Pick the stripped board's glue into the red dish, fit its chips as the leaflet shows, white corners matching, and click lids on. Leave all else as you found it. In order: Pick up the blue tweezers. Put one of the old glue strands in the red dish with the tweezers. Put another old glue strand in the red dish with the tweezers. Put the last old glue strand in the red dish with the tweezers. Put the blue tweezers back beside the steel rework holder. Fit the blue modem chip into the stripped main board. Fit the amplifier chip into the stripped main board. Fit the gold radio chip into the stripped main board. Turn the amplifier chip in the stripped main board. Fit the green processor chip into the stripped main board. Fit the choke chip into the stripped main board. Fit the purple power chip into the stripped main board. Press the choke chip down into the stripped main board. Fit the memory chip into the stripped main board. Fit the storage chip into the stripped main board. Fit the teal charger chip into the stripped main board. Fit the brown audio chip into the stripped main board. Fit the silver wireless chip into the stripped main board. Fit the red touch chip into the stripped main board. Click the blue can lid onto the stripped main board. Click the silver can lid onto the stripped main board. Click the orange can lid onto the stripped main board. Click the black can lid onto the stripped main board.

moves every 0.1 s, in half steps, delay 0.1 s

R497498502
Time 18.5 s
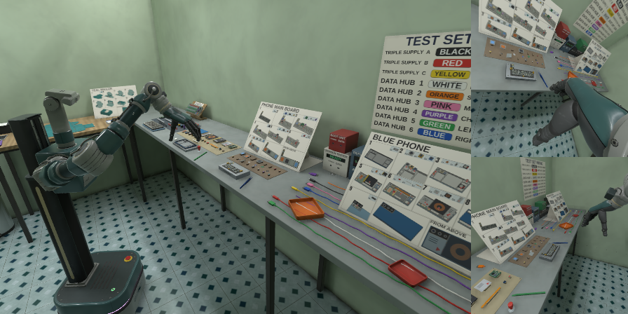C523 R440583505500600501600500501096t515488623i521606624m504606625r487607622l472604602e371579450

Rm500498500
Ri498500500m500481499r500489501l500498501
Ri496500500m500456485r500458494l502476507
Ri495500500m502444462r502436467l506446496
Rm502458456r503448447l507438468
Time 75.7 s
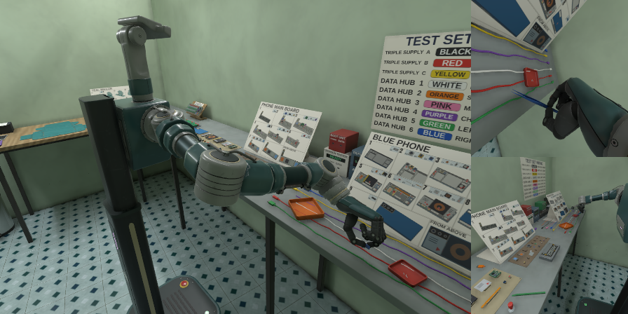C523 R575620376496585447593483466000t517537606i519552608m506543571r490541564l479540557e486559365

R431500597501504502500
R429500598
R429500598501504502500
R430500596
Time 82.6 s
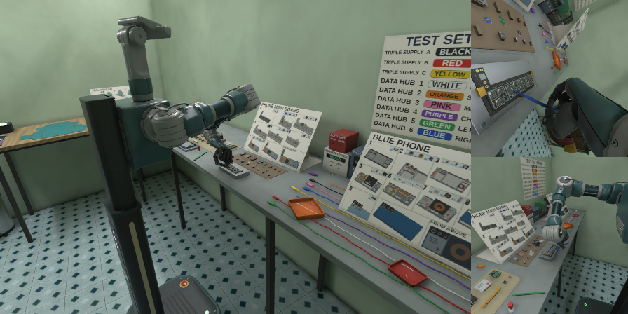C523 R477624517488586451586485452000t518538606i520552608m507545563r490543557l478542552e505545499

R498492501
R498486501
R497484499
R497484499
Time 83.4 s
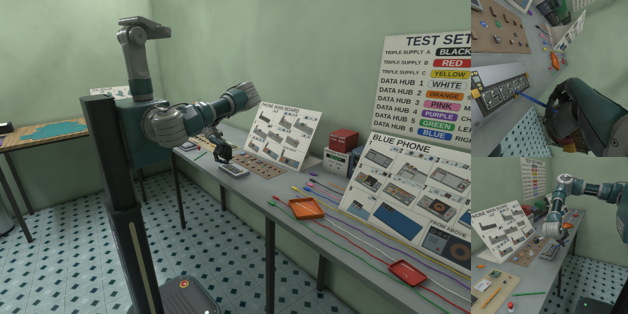C523 R477620517488586451586485452000t518538606i520552608m507545563r489543556l478542552e505543498

R512496481e507480489
R528492459e515460474
R546486434500500500500e532454449
R557484417498498501500e547464428
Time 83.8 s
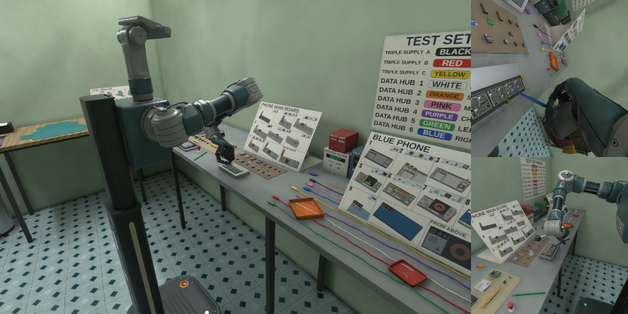C523 R482619510488586451586484452000t518538606i520552608m507545563r489543556l478542552e508536493

R565486408e551470416
R564490406498498501500e539460419
R562494407498496501500e527452422
R563496409e527460415
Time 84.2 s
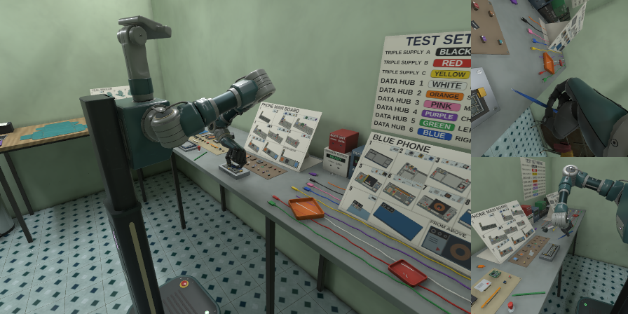C523 R496617491488586450587485454000t518538606i520552608m507545563r489543556l478542552e517528476

R563498409499498498500
R563498409499498498500e535496393
R563498409497496499500
R563500409
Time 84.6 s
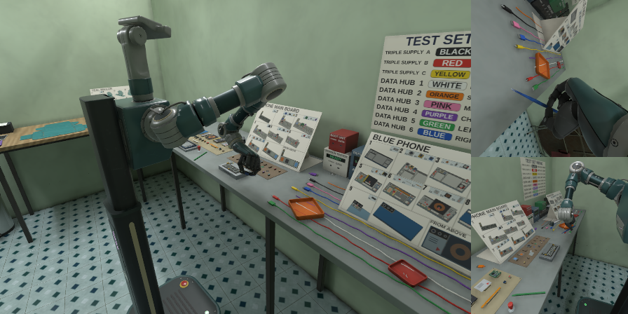C523 R509617472489585449588485455000t518538606i520552608m507545563r489543556l478542552e523525455

R561500410500496500500
R561500410e504510368
R564498410499496498500e500536349
R566500409499496498500e489558335
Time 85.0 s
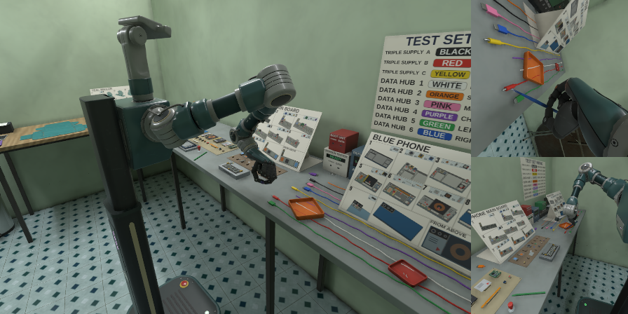C523 R523617453490585449589485457000t518538606i520551608m507545563r489543556l478542552e524528428

R566500409499496498500e473568335
R564500410e457570345
R564498410499496498500e442576357
R565498412e431582371
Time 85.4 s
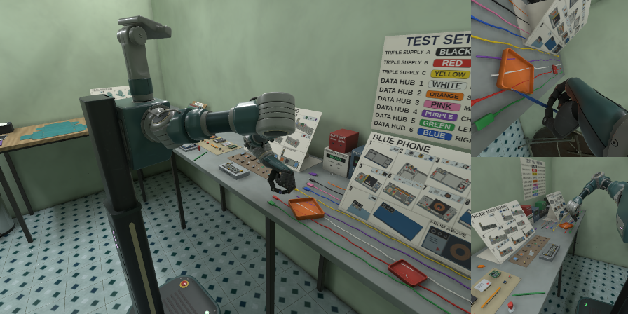C523 R537617434490585448590485459000t518538606i520551608m507545563r489543556l478542552e516541396

R567498411499496498500e425582384
R568498408e423574407
R568498408498496497500e429558424
R568498408
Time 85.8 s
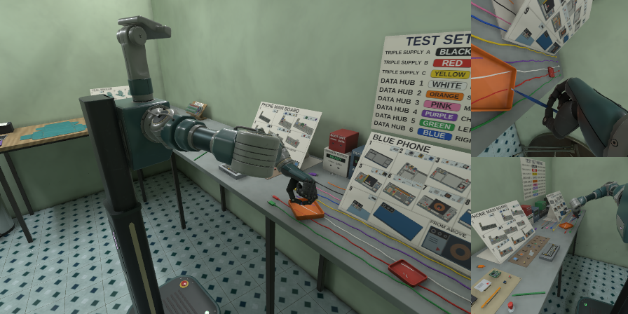C523 R550617416491585448591486461000t518538606i520552608m507545563r489543556l478542552e502556377

R569498407498496497500
R568498405
R568496405499496498500e467494473
R569496407499496498500e477482482
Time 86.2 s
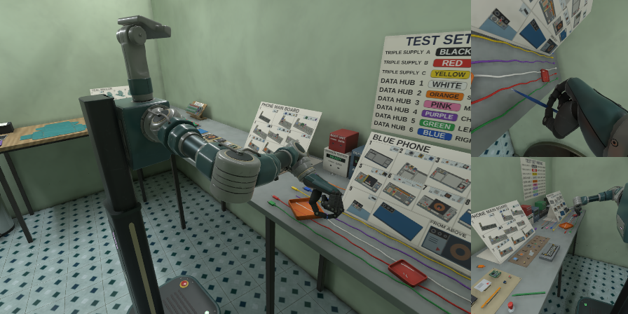C523 R563617397492584447591485462000t518538606i520552608m507545563r489543556l478542552e492561369

R571496406
R572496403499498498500
R568498408499496498500
R569500410
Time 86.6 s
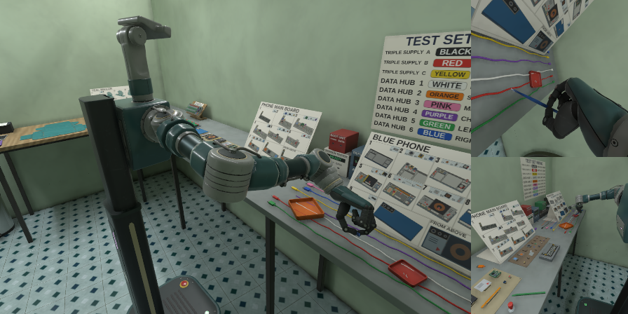C523 R578618378492584446592485464000t518538606i520552608m507545563r489543556l478542552e490559368

R569508410498496497500
R568516413
R558522423499496498500
R548522437t502505497r500500499l500500499
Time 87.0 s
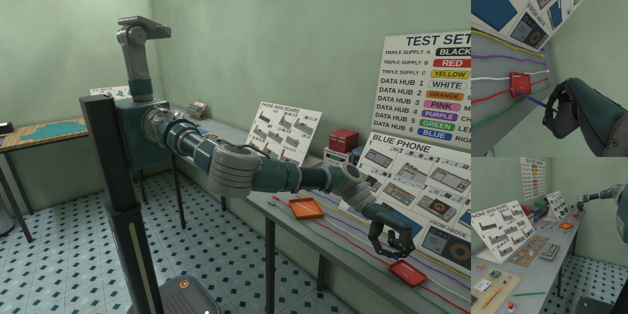C523 R591621360493583445593485466000t518538606i520551608m507545563r489543556l478542552e494557371

R534516455
R522510472
R511504488
hold
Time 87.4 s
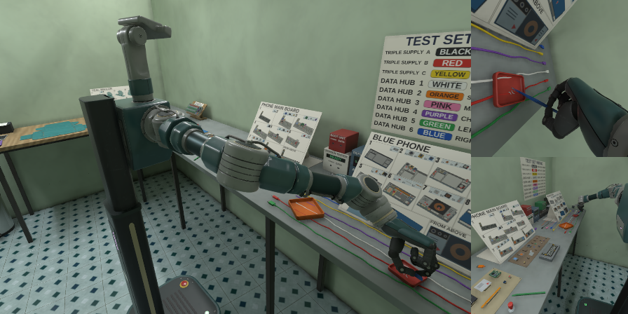C523 R596624353494583445593485467000t519538606i520552608m507545563r490543556l478542551e498556374

R498498501
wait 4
R497496502
hold
hold
hold
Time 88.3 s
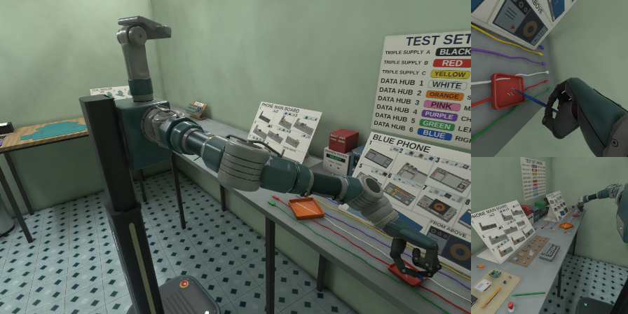C523 R596624353495583445593484467000t519538606i520552608m507545563r490543556l478542551e498556374

R496506500
R494516501
R494520501
R497516502
hold
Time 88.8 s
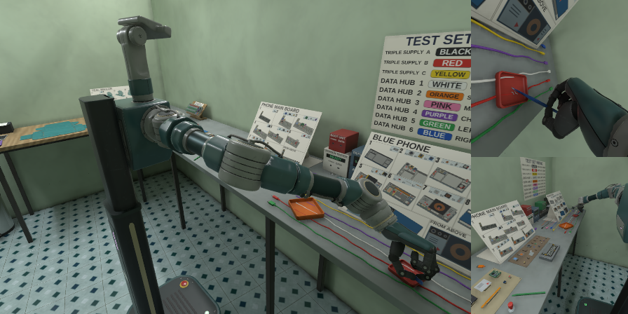C523 R596627353495583445593484467000t519538606i520552608m507545563r490543556l478542551e499556375

R496502500
hold
hold
hold
